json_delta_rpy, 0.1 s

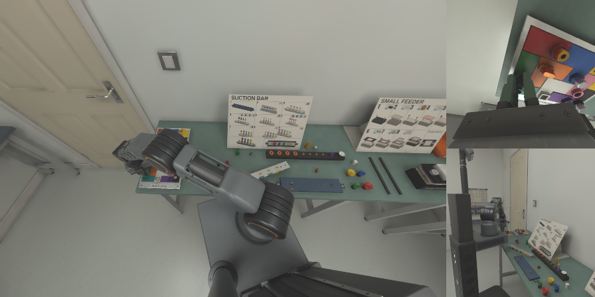R 455 424 40, 0 0 -100, 19 -98 0, 13. Base. Camera 6 145 785, 52 -16 -84, -30 -95 0

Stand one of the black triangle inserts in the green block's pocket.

{"arm": {"position": {"x": -0.1, "y": -0.7, "z": 0.4}, "grip": 0.25}}
